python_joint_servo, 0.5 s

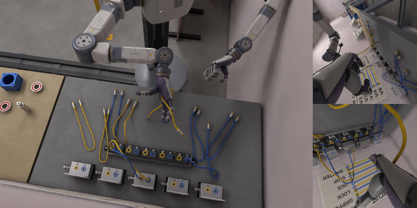R joints 98 45 -95 112 27 -94 -30, 630 -296 310, 53 -85 1, 66 41 -63, 96, tips 15 -36 107, 21 129 108, 4 130 109, -13 130 105, -31 124 84. L joints 83 56 -102 113 5 9 -9, 560 64 178, 84 -48 -26, 49 87 0, 24, tips 16 -20 107, 17 -75 108, 6 -43 74, -10 -40 66, -21 -39 60. Torso joints 709. Base. Camera 962 -377 1184, -36 12 -92, 34 94 -1
right.servo_j([1.704, 0.793, -1.650, 1.959, 0.478, -1.635, -0.531])
right.gripper.move(0.096)
right.move_thumb(0.015, -0.036, 0.107)
right.move_index(0.021, 0.129, 0.108)
right.move_middle(0.004, 0.130, 0.109)
right.move_ring(-0.013, 0.130, 0.105)
right.move_little(-0.031, 0.124, 0.084)
left.servo_j([1.441, 0.983, -1.775, 1.967, 0.080, 0.165, -0.151])
left.gripper.move(0.024)
left.move_thumb(0.016, -0.020, 0.107)
left.move_index(0.017, -0.075, 0.108)
left.move_middle(0.006, -0.043, 0.074)
left.move_ring(-0.010, -0.040, 0.066)
left.move_little(-0.021, -0.039, 0.060)
torso.move(0.709)
base.move(0.000, 0.000, 0.000)

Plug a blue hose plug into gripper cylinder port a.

right.servo_j([1.575, 0.840, -1.629, 2.017, 0.222, -1.545, -0.208])
right.move_index(0.021, 0.130, 0.107)
right.move_little(-0.031, 0.125, 0.084)
left.move_thumb(0.016, -0.019, 0.107)
left.move_index(0.016, -0.074, 0.107)
left.move_middle(0.006, -0.043, 0.073)
left.move_little(-0.021, -0.039, 0.059)
